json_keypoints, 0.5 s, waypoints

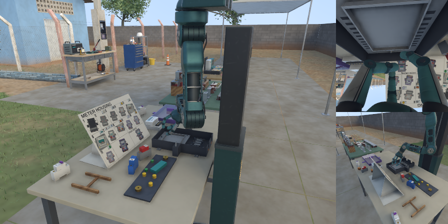R 261 -209 83, 58 2 -82, 43 84 32, 30, tips 0 8 135, 27 15 156, -27 15 156. Base. Camera -185 959 646, 34 -88 -34, -93 -36 0
{"arm": {"points": [191.9, -211.3, 180.8, 250.2, -230.6, 74.7, 272.0, -188.4, 90.9], "thumb": [0.0, 8.3, 135.3], "index": [26.8, 15.5, 155.9], "middle": [-26.8, 15.5, 155.9]}, "base": [0.0, 0.0, 0.000]}

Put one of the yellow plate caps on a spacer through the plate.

{"arm": {"points": [270.5, -141.2, 198.1, 314.1, -137.6, 82.8, 326.4, -86.4, 102.8], "thumb": [0.0, 28.2, 112.5], "index": [22.8, 13.5, 152.9], "middle": [-22.8, 13.5, 152.9]}, "base": [-0.1, 0.0, 0.000]}
